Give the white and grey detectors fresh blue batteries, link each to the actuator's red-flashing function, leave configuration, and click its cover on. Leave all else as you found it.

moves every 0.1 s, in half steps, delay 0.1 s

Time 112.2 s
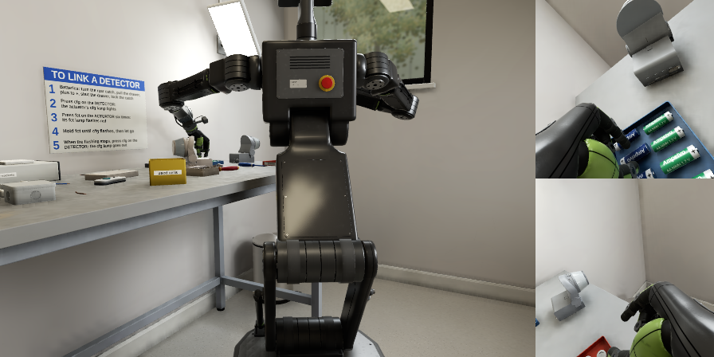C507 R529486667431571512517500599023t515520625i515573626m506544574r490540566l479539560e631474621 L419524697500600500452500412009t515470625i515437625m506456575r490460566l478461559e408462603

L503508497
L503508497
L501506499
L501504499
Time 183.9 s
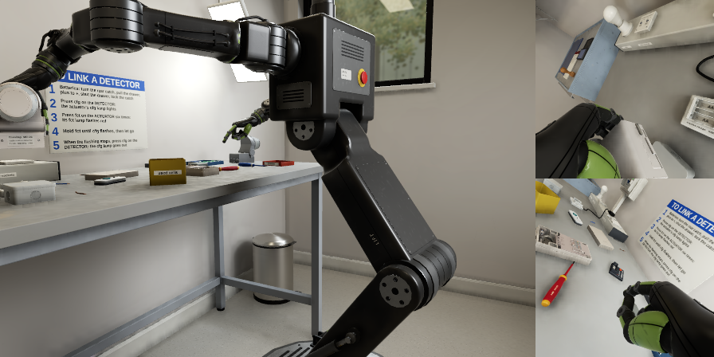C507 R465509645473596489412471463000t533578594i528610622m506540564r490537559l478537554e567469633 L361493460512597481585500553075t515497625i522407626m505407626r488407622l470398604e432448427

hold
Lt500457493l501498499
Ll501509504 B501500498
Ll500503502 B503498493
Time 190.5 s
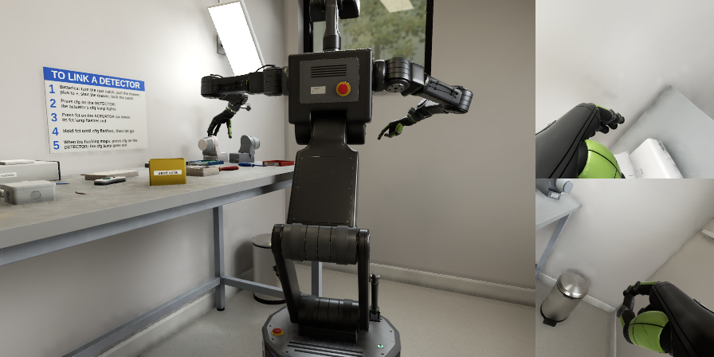C507 R648509713479596520430471565000t533578594i528610622m506540564r490537559l478537554e679469615 L437497737488598482582500443096t515513623i521394624m504394625r488394622l472397603e438448658

L514478486507554490500e469504444
L513488485507558490500e470506440
L513492485506560489500
L513492485506562489500
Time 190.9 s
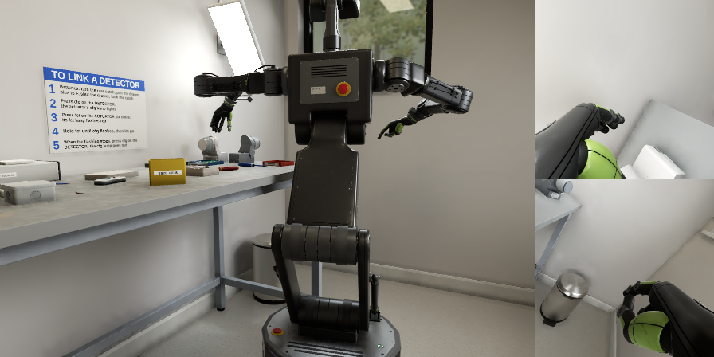C507 R648509713479596520430471565000t533578594i528610622m506540564r490537559l478537554e679469615 L441491735489599492549498413096t516512623i521395624m504394625r488394622l472396602e430448643

L513492485504560490500
L513490485503560492500
L512490486502560493500
L512492486502560493500
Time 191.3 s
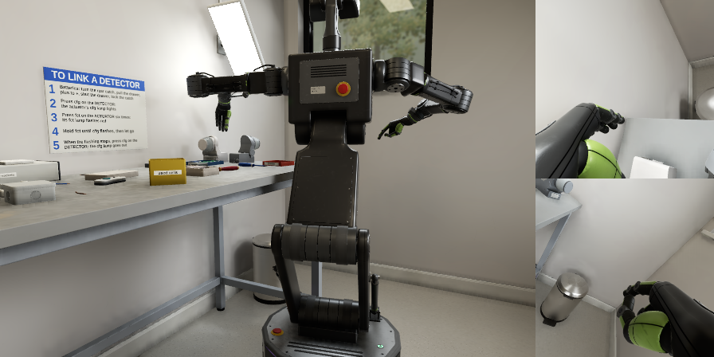C507 R648509713479596520430471565000t533578594i528610622m506540564r490537559l478537554e679469615 L444490732494600499504499400096t516512623i521395624m504394625r488394622l472396602e427450635

L513492488500562494500
L512490486499562496500
L512490486500562497500
L514492486500562497500
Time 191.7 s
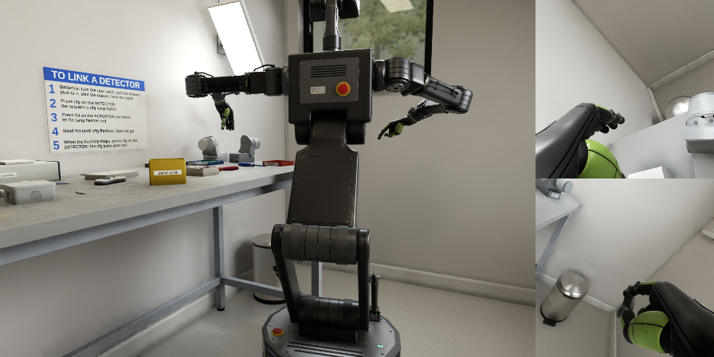C507 R648509713479596520430471565000t533578594i528610622m506540564r490537559l478537554e679469616 L446488730498600500458499409096t516512623i521395624m504394625r488394622l472396602e427449635

L514492486500562497500
L514490486501562499500
L514490486503562500500
L513490485503560503500
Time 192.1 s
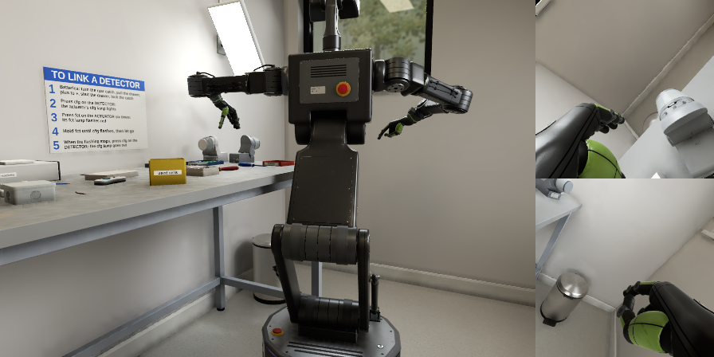C507 R648509713479596520430471565000t533578594i528610622m506540564r490537559l478537554e679469616 L449487728500600501425500434096t516512623i521395624m504394625r488394622l472396602e428449639

L513490485503560503500
L514490486504562502500
L514490486506562500500e520490539
L513492485506560500500e520488536
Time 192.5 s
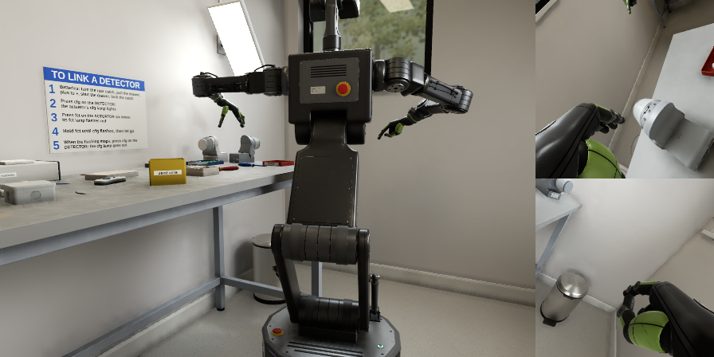C507 R648509713479596520430471565000t533578594i528610622m506540564r490537559l478537554e679469615 L452486725500600505402501481096t516512623i521395624m504394625r488394622l472396602e432447649

L512490486508560500500e518492533
L512490486510560499500e519492534
L513490485509560497500
L513492485510562496500
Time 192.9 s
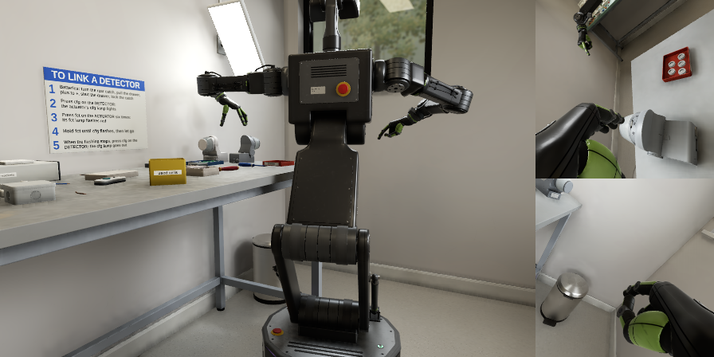C507 R648509713479596520430471565000t533578594i528610622m506540564r490537559l478537554e679469615 L454484723504599510402501521096t516512623i521395624m504394625r488394622l472396602e435446654

L512492486510562496500
L510492487510558496500
L512492489510550496500
L510494490507540496500e512478513
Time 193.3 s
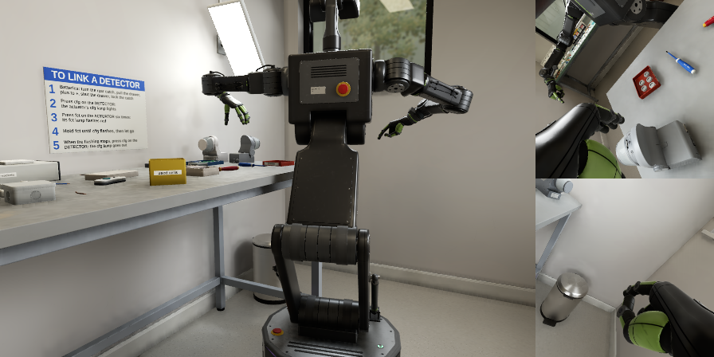C507 R648509713479596520430471565000t533578594i528610622m506540564r490537559l478537554e679469615 L457483720513598514422501563096t516512623i521395624m504394625r488394622l472396602e439445659

L504496493504522499500
L502494496
hold
hold
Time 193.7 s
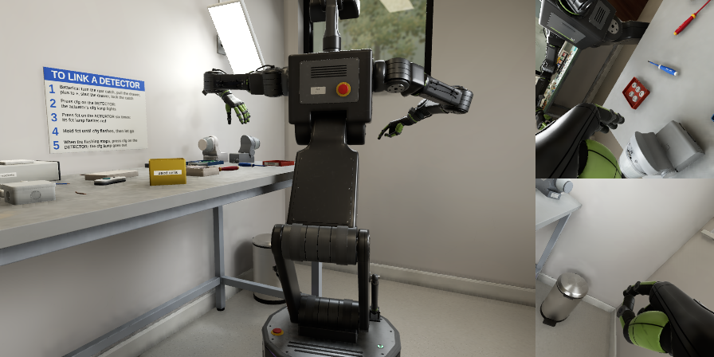C507 R648509713479596520430471565000t533578594i528610622m506540564r490537559l478537554e679469615 L458482719517597515436499577096t516512623i521395624m504394625r488394622l472396602e440442660

L496514479
L492534457
L489554442499498499500
L489568439
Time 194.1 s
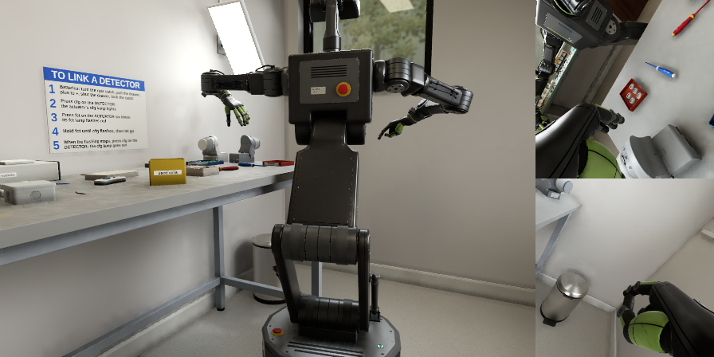C507 R648509713479596520430471565000t533578594i528610622m506540564r490537559l478537554e679469615 L457486715517598515435499576096t516512623i521395624m504394625r488394622l472396602e437444656

L497578459
L506582486
L511578503
L513568507
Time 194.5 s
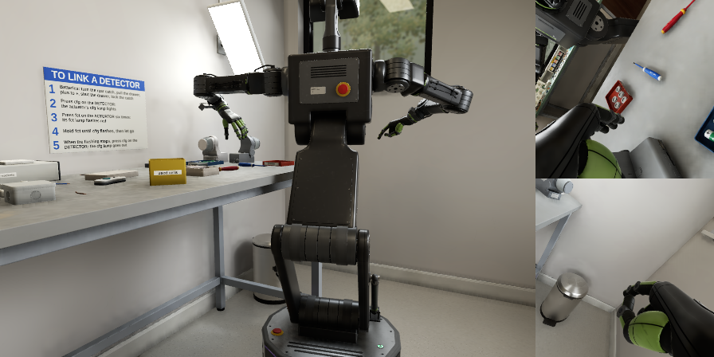C507 R648509713479596520430471565000t533578594i528610622m506540564r490537559l478537554e679469616 L456506707517597514435500576096t516512623i521395624m504394625r488394622l472396602e433449649

L511558506
L508550503
L507544502e508502520
L506538503
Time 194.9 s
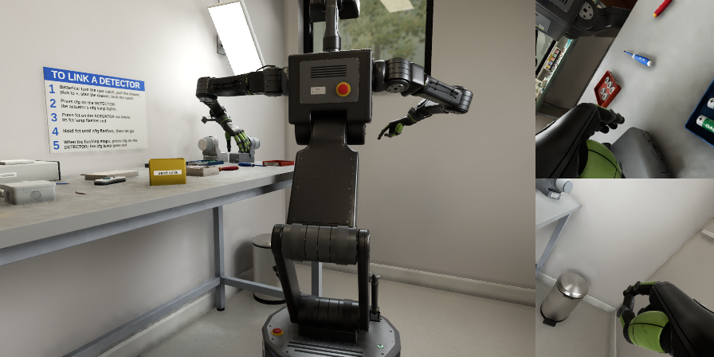C507 R648509713479596520430471565000t533578594i528610622m506540564r490537559l478537554e679469615 L458519709517597514435501576096t516512623i521395624m504394625r488394622l472396602e435451653

L506520503
hold
hold
L500496497t499493501i500505501m500505500r500505500l500503502
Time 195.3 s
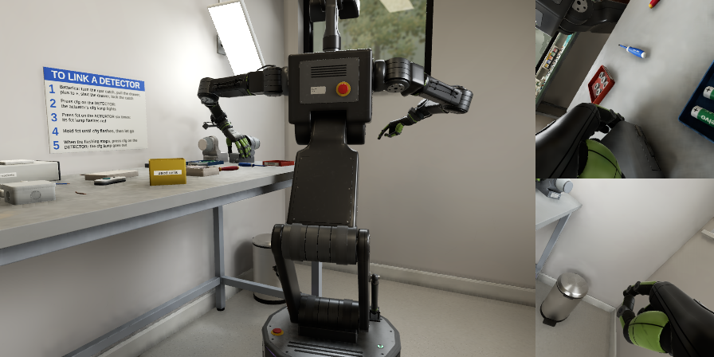C507 R648509713479596520430471565000t533578594i528610622m506540564r490537559l478537554e679469615 L459523710517597514435501576096t516512623i521395624m504394625r488394622l472396602e435451654

hold
Lt500493501i500507501m500505500r500504500l500504502
Lt500500501i500505500m500505500r500504500l500504502
Li501500500m500505500r500505500
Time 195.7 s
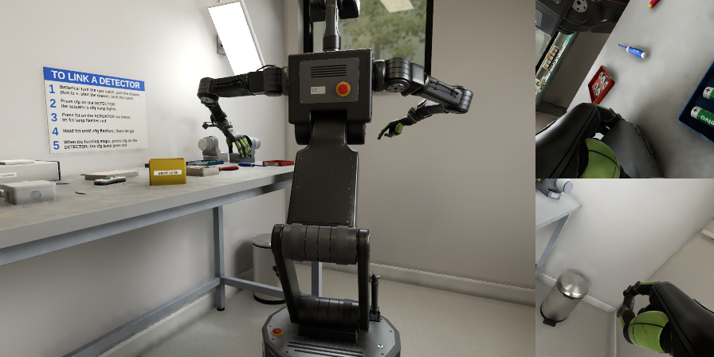C507 R648509713479596520430471565000t533578594i528610622m506540564r490537559l478537554e679469615 L459523710517597514435501576093t515507623i521400625m504399625r488399622l472400605e435451654

Li500499500m500505500l500501500
Lm500505500r500505500l500501500
Lm500505500r500505500l500499500
Lt500493502i500504501m500502500l500505503
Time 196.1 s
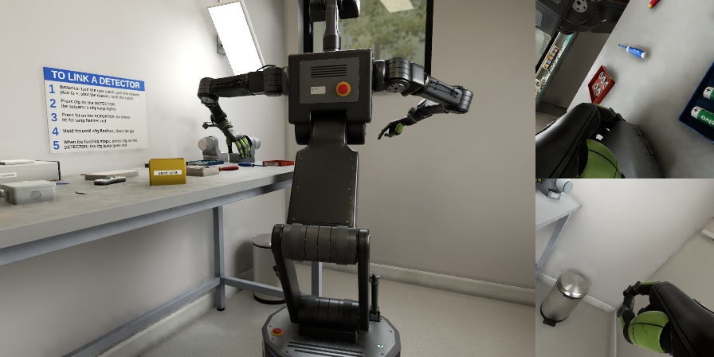C507 R648509713479596520430471565000t533578594i528610622m506540564r490537559l478537554e679469615 L459523709517597514435501576091t515508624i521400625m504405625r488405622l472402605e435451654

Lt501475503i500513502m500505500
Lt501458501i499521502m500509500
Lt501457499i499521501m500513499r500508500
Lt501461497i500523501m500516499r500509500l500502501
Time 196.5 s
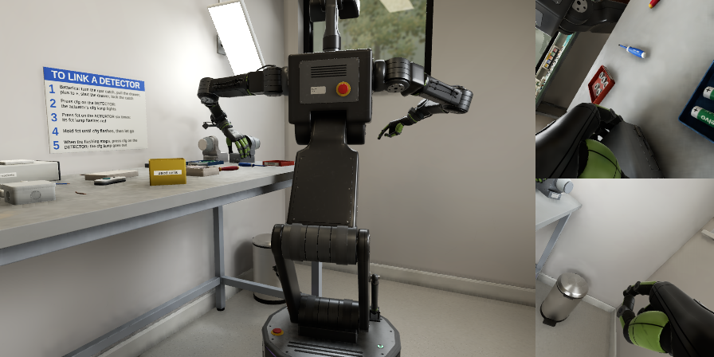C507 R648509713479596520430471565000t533578594i528610622m506540564r490537559l478537554e679469615 L459523710517597514435500576078t516498626i521405626m504406625r487406622l472406608e435451654

Li500523500
Lr501510500l500501500
Lt500462496
hold
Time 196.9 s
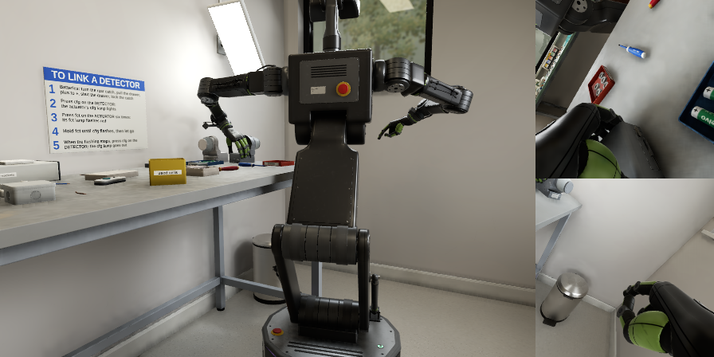C507 R648509713479596520430471565000t533578594i528610622m506540564r490537559l478537554e679469615 L459523709517597514435500576076t516498626i521407626m504407626r487408621l473410609e435451654

L501494499
L506476500499498501500t499461497m501515498r501510500l498495499
L516456502499492501500t499462497i500520500m501514498r501509500l499497499
L551458507496476504500
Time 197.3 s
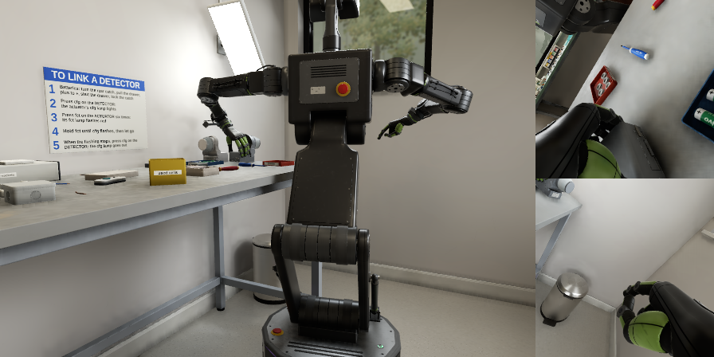C507 R648509713479596520430471565000t533578594i528610622m506540564r490537559l478537554e679469615 L460520710517598514434501575076t516498626i521408626m504408625r488408622l473409608e435451654

L586468515490458507500
L608478521486448508500
L616486522484444507500
Re499502501 L618488522487442507500t498462497e516488526
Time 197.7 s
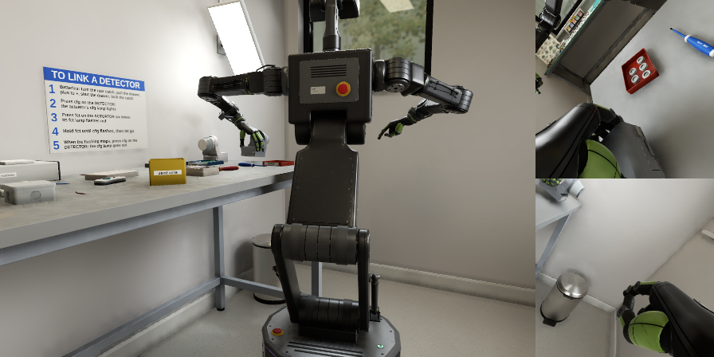C507 R648509713479596520430471565000t533578594i528610622m506540564r490537559l478537554e679469615 L481515714506600508411502545076t516498626i521408626m504408625r488408622l473408608e436450656

L620488521489442505500
L620486521494440503500
R497498497 L618486522497440500500
R477500502500498500500 L621486522500440500500e529482536
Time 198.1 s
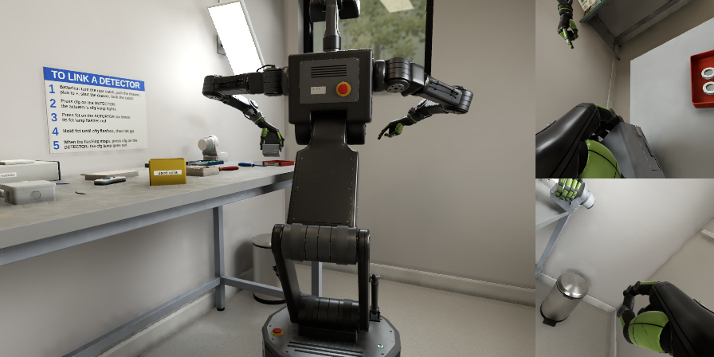C507 R648509713479596520430471565000t533578594i528610622m506540564r490537559l478537554e679469615 L507513719500600502400500501076t516498626i521408626m504408625r488408622l473408608e440447662

R455502508500494500500 L618488519503442500500t497462497e540470545
R436502511500492500500 L604488519504448502500e543466545
R429502513500492500500 L590490516506454503500
R423500513501490501500 L585490513508458503500
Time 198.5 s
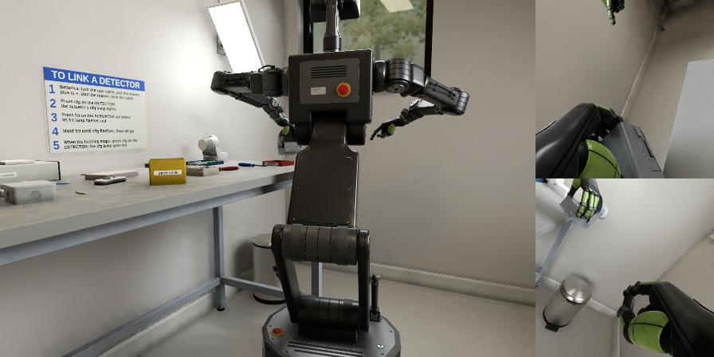C507 R635510716478596518427471562000t533578594i528610622m506540564r490537559l478537554e676470621 L531511723497600502408498462076t515499626i521408626m504408625r488408622l473408608e450440671

R422504511501490501500 L580492512511460506500e563482548
R423502513500490500500 L582490513511460509500e567502550
R420502515500490500500 L586492515511458509500e582508554
R411504516500490500500 L597490518513452510500
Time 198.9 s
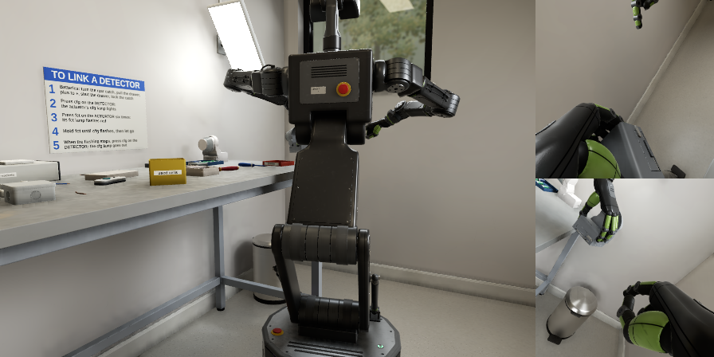C507 R620511719476596517423471556000t533578594i528610622m506540564r490537559l478537554e672472626 L546510725491599507421497439076t515499626i521408626m504408625r488408622l473408608e460438679

R411502516503490500500e461502546 L597488518515450510500
R430502511501492501500e468500536 L578490512513462507500
R456500506500494500500 L551492507508476506500
R480498500 L518496502504488504500
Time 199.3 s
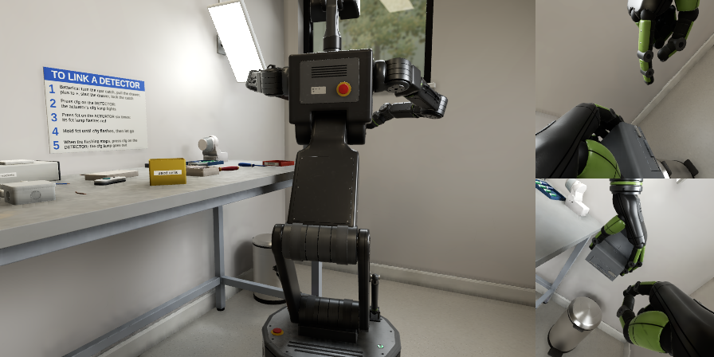C507 R604513723475596515419471551000t533578594i528610622m506540564r490537559l478537554e665472635 L565509729482598511444499417076t515499626i521408626m504408625r488408622l473408608e484438689

L503494500
hold
hold
hold
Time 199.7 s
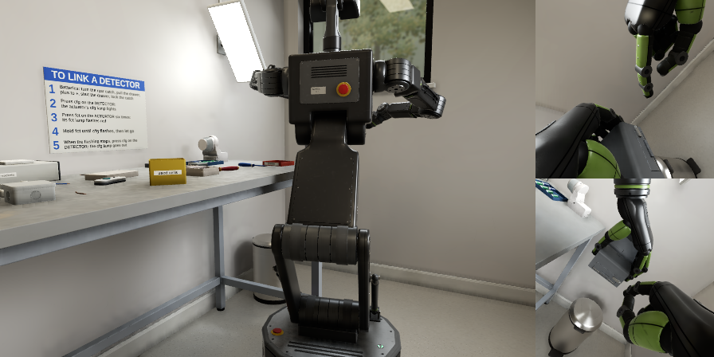C507 R602512723475596515419471550000t533578594i528610622m506540564r490537559l478537554e663473637 L566509729481597511447500415076t515499626i521408626m504408625r488408622l473408608e489438690

hold
L497498497
hold
L497498497
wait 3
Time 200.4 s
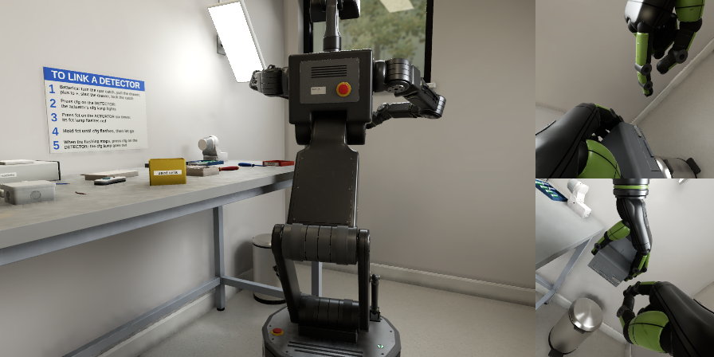C507 R602512723475596515419471550000t533578594i528610622m506540564r490537559l478537554e663473636 L566509729481598511447500415076t515499626i521408626m504408625r488408622l473408608e488438690

B499500505
B498501516
B497502529
B497503541
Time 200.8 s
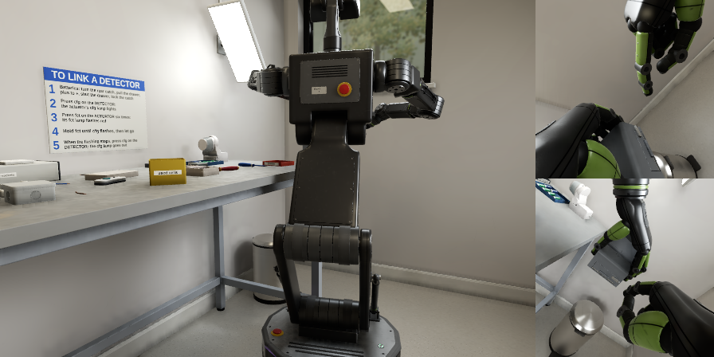C507 R598512724474596514417471548000t533578594i528610622m506540564r490537559l478537554e662473638 L561509729480597511450499414076t515499626i521408626m504408625r488408622l473408608e486438689

B495504552
R496498498 B494504561
B493504567
B493504571
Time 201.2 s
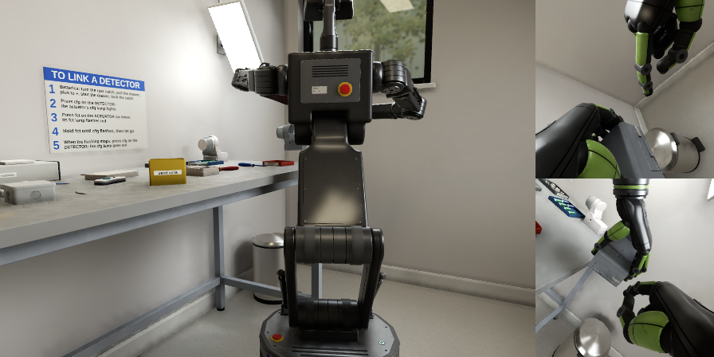C507 R572512728473596510410471533000t533578594i528610622m506540564r490537559l478537554e651473653 L535509726479597507465499406076t515499626i521408626m504408625r488408622l473408608e470438676

B493504573
B493505573
B493505571
B494504566
